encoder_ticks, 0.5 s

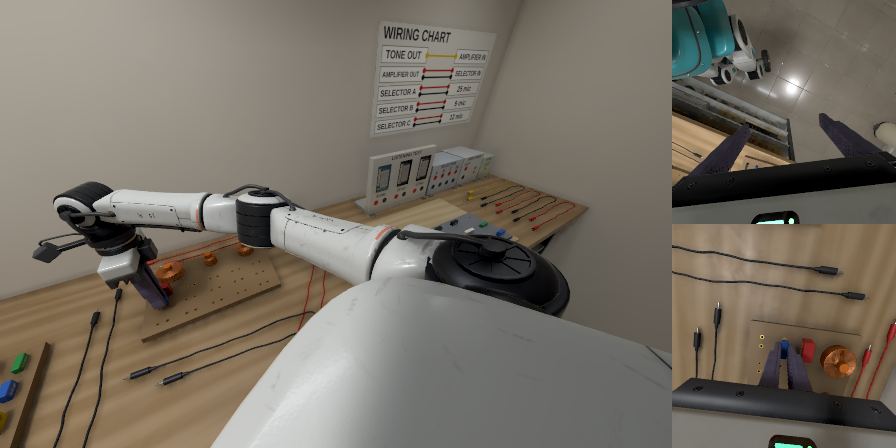R joints 81 16 -71 43 -108 94 -30, 629 -197 908, 0 0 -100, 82 -57 0, 12. L joints 144 77 -102 125 125 -116 55, 270 330 1143, 0 0 -100, 0 100 0, 128. Torso joints 369. Base. Head -64 35. Camera 108 -80 1355, 36 -74 -57, -90 -44 0
2966,2229,1236,2543,820,3122,1709,12,3686,2927,892,3475,3476,734,2676,128,369,0,0,2048,1317,2444

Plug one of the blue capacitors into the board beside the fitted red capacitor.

2954,2227,1233,2538,818,3107,1707,0,3685,2925,891,3473,3475,735,2675,128,369,0,0,2048,1318,2444
